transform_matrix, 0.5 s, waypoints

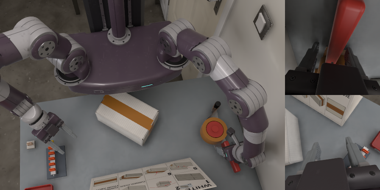R 291 -252 187, 45 47 -76, 71 -70 0, 60. L 377 379 22, -39 -4 -92, 13 -99 -1, 60. Base. Camera 609 -41 1205, -41 9 -91, 18 98 1
right matrix: 0.533 0.714 0.453 0.291 0.542 -0.700 0.466 -0.252 0.650 -0.003 -0.760 0.187; gripper: 0.060
left matrix: 0.913 0.129 -0.387 0.377 0.122 -0.992 -0.041 0.379 -0.389 -0.010 -0.921 0.022; gripper: 0.060
base: 0.000 0.000 0.000

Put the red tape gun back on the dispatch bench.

right matrix: 0.532 0.715 0.455 0.291 0.541 -0.700 0.466 -0.252 0.651 -0.002 -0.759 0.187
left matrix: 0.913 0.119 -0.390 0.369 0.114 -0.993 -0.036 0.370 -0.392 -0.012 -0.920 0.102
